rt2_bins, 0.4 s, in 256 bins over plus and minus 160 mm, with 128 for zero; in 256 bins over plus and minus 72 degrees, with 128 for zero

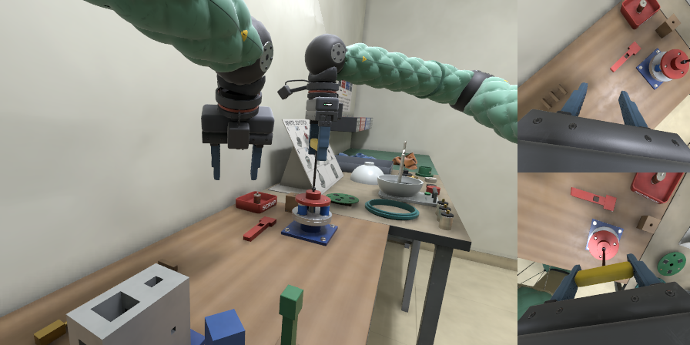R 601 -311 199, 0 0 -100, 54 -84 0, 79. L 678 -99 176, 26 -33 -91, -78 -63 0, 56. Camera 393 293 283, 50 -84 -22, -85 -52 4

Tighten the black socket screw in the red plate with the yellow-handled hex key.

0 128 128 123 128 128 76 94 128 128 128 128 128 128 125
